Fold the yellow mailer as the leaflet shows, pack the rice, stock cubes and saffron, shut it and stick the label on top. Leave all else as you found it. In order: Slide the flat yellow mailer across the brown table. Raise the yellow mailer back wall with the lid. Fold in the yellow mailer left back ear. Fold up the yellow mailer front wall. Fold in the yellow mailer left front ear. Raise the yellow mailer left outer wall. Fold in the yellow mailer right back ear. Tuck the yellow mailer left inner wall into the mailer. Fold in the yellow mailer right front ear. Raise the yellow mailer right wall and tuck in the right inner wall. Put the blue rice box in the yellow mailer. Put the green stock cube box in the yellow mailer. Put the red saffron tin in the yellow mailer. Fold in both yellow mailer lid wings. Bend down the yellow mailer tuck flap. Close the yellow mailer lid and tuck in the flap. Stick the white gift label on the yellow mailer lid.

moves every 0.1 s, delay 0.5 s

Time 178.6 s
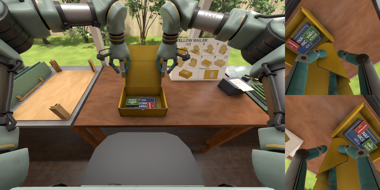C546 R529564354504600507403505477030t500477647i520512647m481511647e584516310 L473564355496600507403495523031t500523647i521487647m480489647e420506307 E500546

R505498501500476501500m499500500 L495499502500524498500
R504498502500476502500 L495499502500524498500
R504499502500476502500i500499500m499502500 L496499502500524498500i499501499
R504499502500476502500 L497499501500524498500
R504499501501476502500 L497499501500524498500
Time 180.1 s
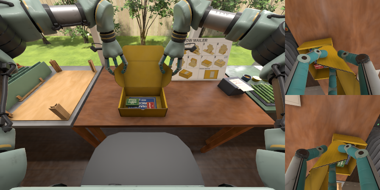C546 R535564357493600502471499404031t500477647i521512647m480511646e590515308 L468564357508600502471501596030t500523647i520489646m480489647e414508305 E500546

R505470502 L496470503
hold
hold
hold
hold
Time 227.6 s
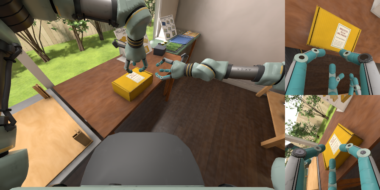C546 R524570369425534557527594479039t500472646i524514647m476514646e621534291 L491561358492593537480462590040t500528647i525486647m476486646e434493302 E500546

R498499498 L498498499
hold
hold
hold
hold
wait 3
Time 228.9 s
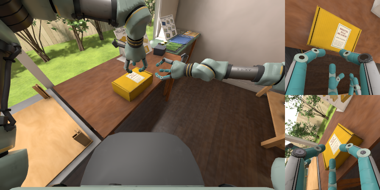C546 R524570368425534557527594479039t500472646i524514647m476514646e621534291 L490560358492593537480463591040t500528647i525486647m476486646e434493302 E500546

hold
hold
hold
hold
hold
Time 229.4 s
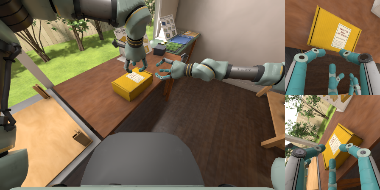C546 R524570368425534557527594479039t500472646i524514647m476514646e621534291 L490560358492593537480463591040t500528647i525486647m476486646e434493302 E500546

done
